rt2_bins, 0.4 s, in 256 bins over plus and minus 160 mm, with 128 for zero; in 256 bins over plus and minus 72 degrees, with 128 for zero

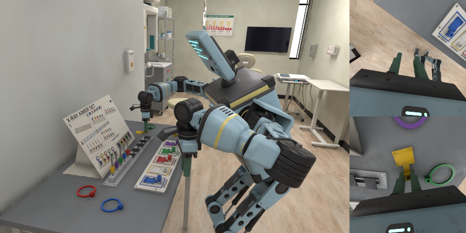R 508 -337 25, 0 0 -100, 2 -100 0, 15. L 379 381 173, 1 0 -100, 0 -100 0, 32. Base. Camera 512 1058 605, -13 -93 -33, -99 12 3

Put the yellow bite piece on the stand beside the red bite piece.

0 125 145 154 128 128 126 255 128 128 128 128 128 128 180 128 128 128
